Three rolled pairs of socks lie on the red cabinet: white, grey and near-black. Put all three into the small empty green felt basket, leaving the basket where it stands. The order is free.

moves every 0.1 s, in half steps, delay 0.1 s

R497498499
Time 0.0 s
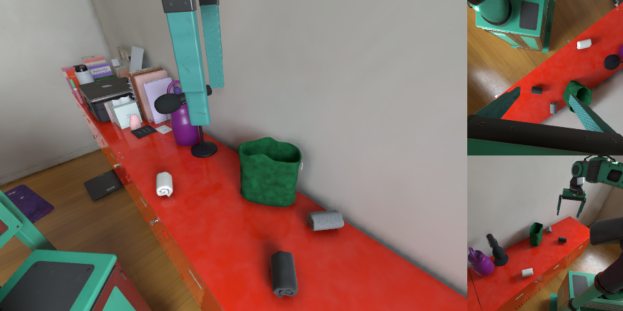C534 R488528331500600500511500599128e404448270

R502508499
R507526497
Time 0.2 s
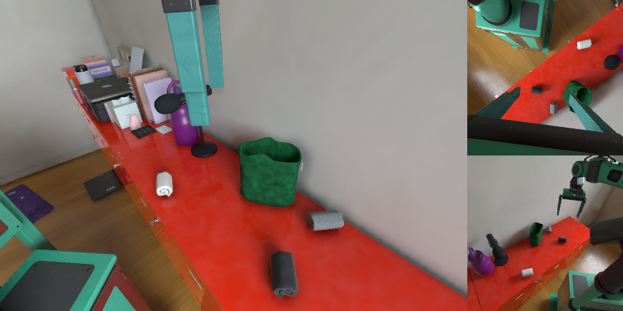C534 R488528331500600500511500599128e403448270

R518556491
R530586484
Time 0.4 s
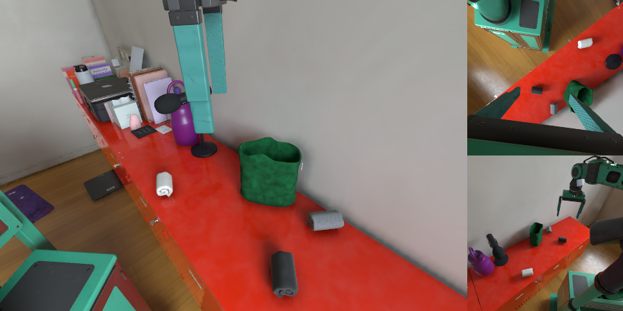C534 R489531331500600500511500599128e404448270

R540608480
R544620481
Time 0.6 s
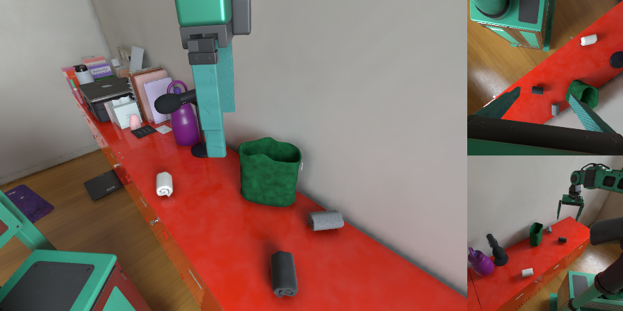C534 R493542329500600500511500599128e407448271

R545620478
R547624477
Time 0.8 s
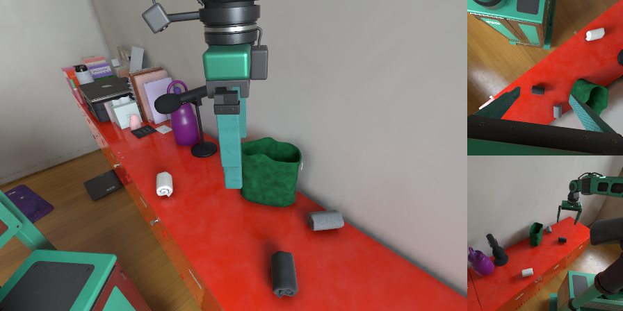C534 R498555327499600500511500599128e412449274

R547624477
R545620478
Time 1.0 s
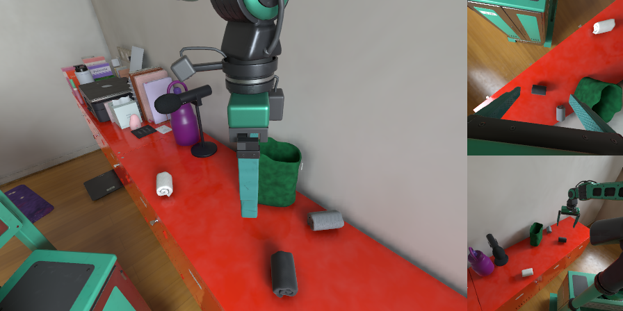C534 R503568324499600500511500599128e419451276

R545622478
R547624477
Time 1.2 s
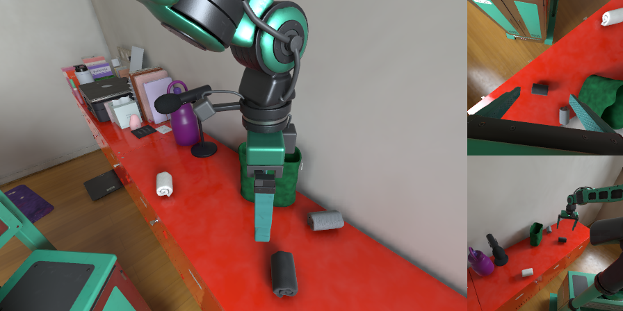C534 R507578323499600500511500599128e427454279

R543622479
R541622480
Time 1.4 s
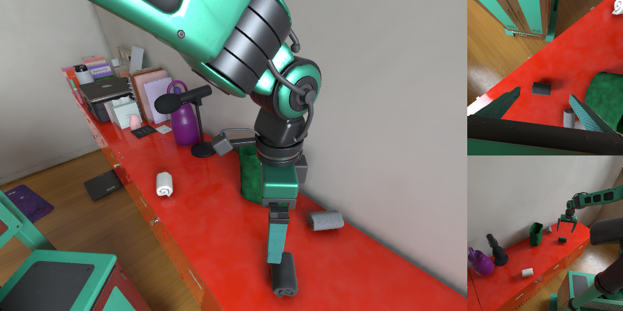C534 R513594320499600500511500599128e436458282

R532608483
R522586489
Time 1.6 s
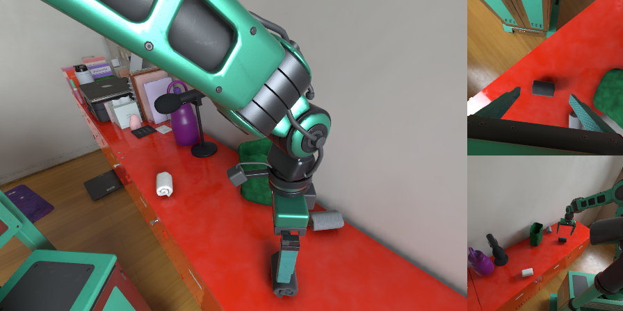C534 R518607317499600500511500599128e445463285

R513558495
R506532498e540534519
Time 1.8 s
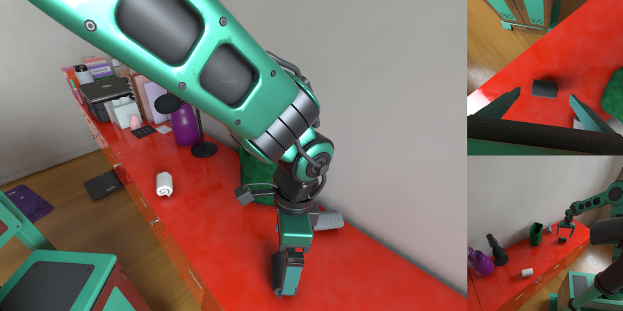C534 R520616317499600500511500599128e451468287

R500510500
hold
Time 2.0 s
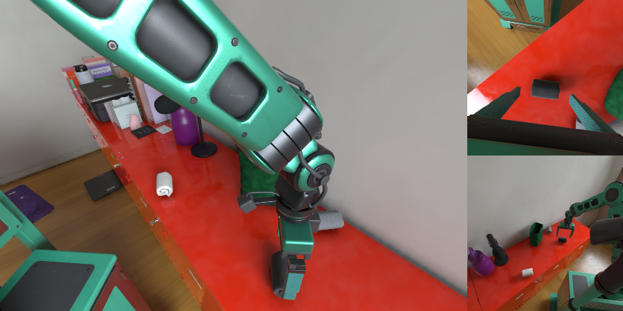C534 R520618316499600500511500599128e454470289

hold
hold
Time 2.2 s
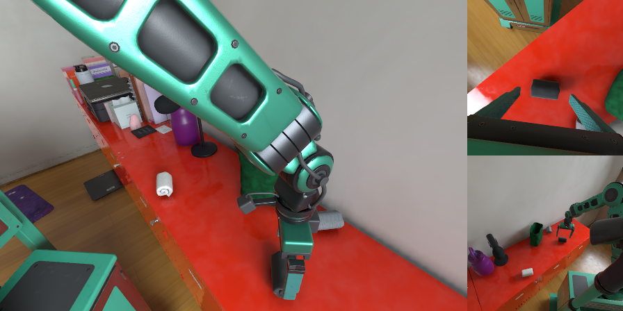C534 R520619316500600500511500599128e454470289

hold
hold
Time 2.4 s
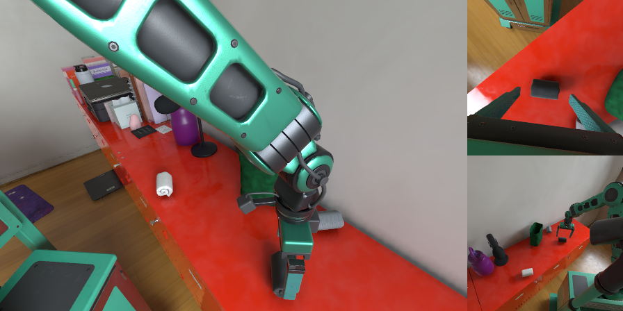C534 R520619316500600500511500599128e454470289

hold
R496496501
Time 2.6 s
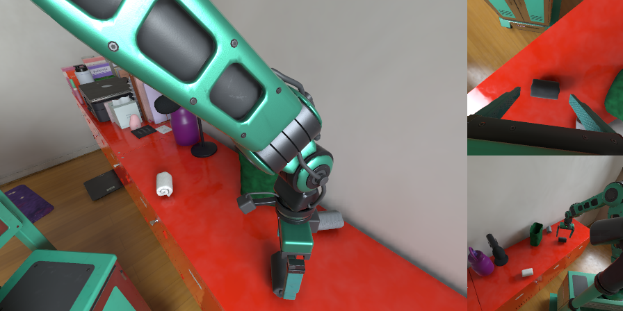C534 R520619316500600500511500599128e454470289

hold
R496496501
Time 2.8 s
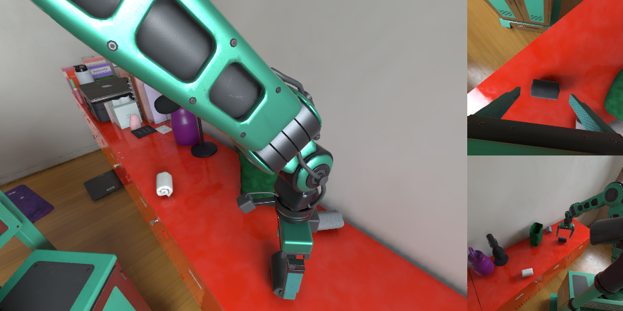C534 R520618317500600500511500599128e454470289

hold
hold
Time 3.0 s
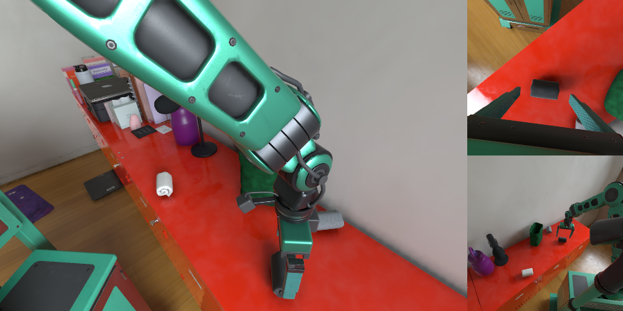C534 R520618317500600500511500599128e454470289

R497526499
R499550498499498498467
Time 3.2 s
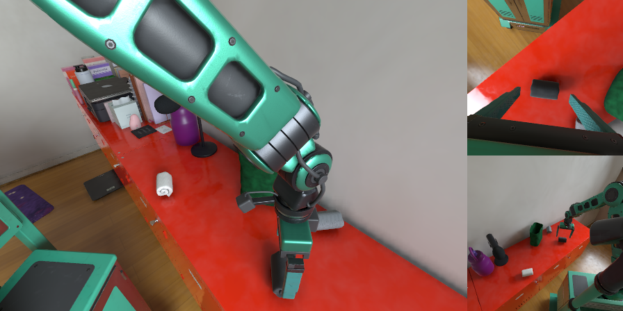C534 R520618317500600500511500599128e453470289

R499558498
R498542501500500500460
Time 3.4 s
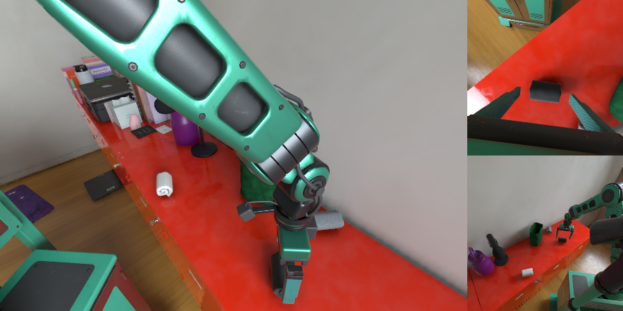C534 R520625316500600500510500599128e456472291

R498526501500500500460
R498506501500500500460
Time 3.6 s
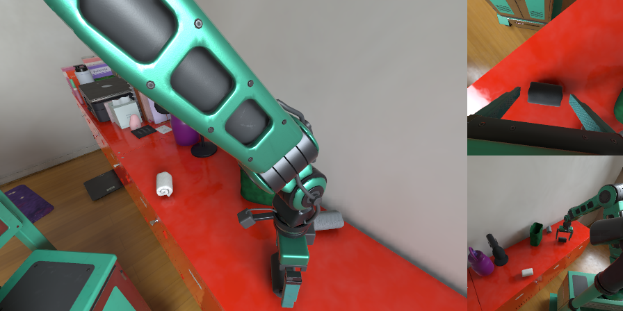C534 R520630316500600500510500599128e459475292

hold
R497498499500500500460
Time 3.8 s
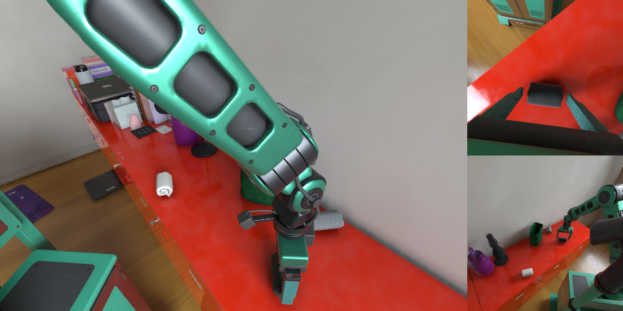C534 R520630316500600500510500599098e460476292

hold
hold
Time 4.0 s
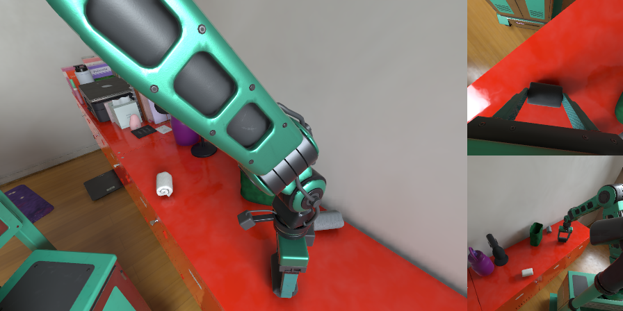C534 R520630316500600500510500599088e460476292

hold
R498496501500500500490
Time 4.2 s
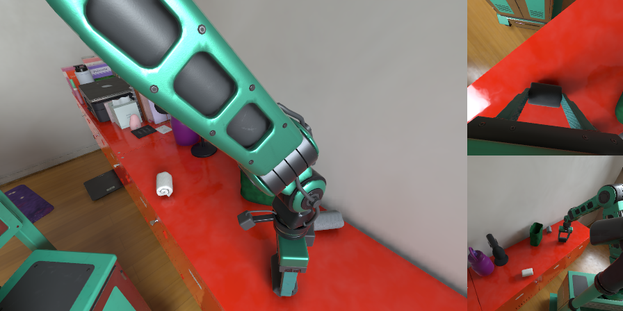C534 R520630316500600500510500599078e460476292

R499484503499500498490
R498466507499498498490
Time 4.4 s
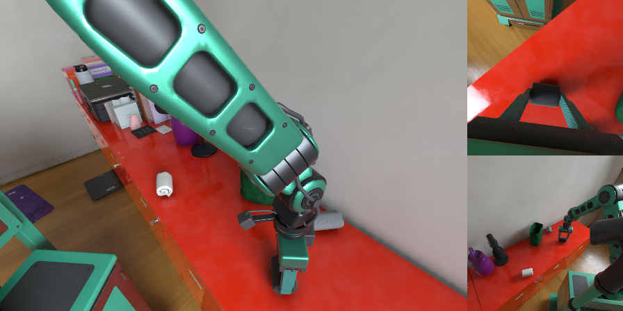C534 R520630316500600500510500599073e460475292

R498438522500488500490
R499416537503476501490
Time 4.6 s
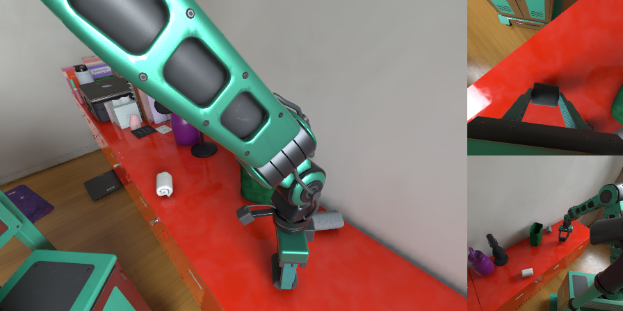C534 R520625317501600499509500600065e458474292

R498400555502462499490
R497398565502454499500
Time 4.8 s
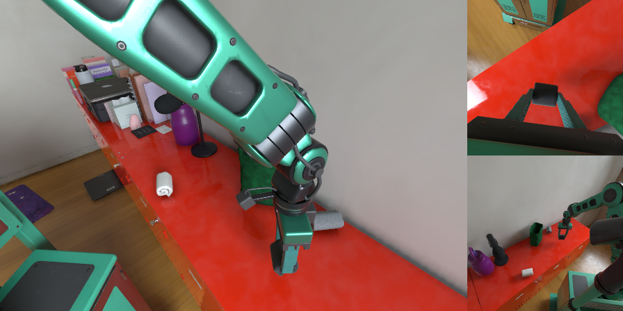C534 R520619321500600500501500600061e454471291

R497400576502448499500
R499410575502446499500
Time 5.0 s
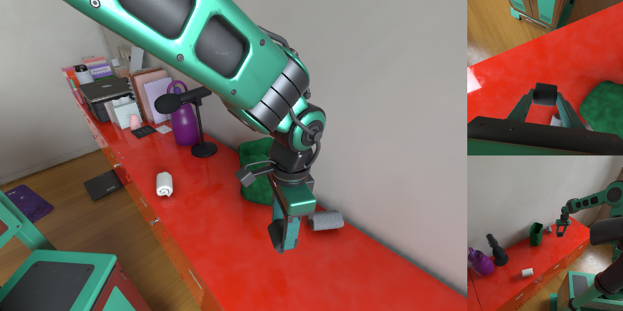C534 R520605329501600501481499598057e448467291

R498414582502442499500
R499420582502442499500
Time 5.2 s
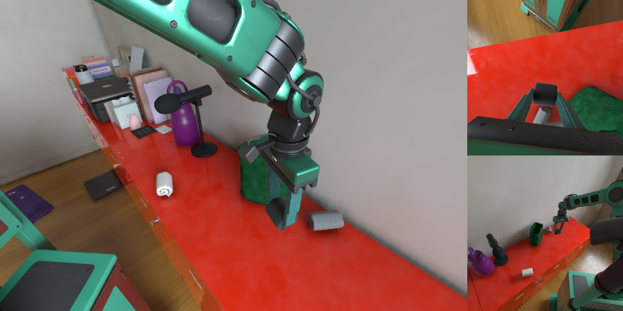C534 R520596337501600502461498592057e445465292

R498424589504442499500
R499430591504444499500
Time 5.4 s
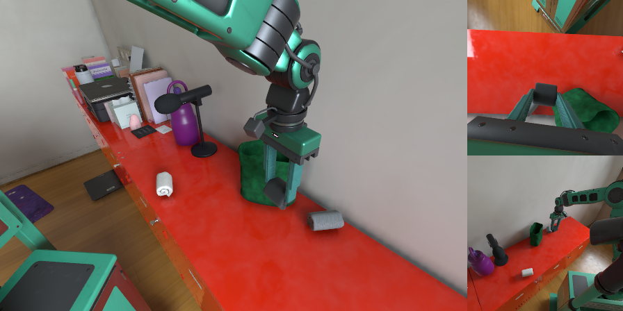C534 R520588346500600503442498581057e443465295

R497436598503444497500
R498442606503444497500
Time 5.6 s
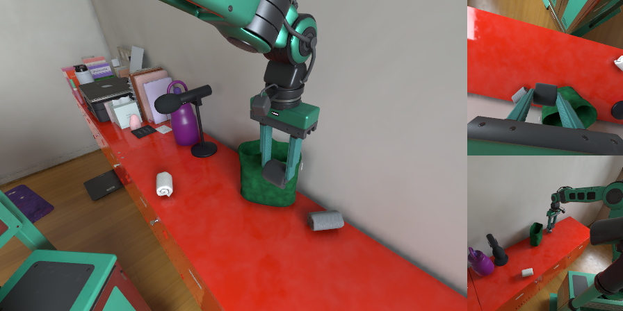C534 R521581356500600504426497568057e442465297

R497454608503450497500
R500468610503456497500
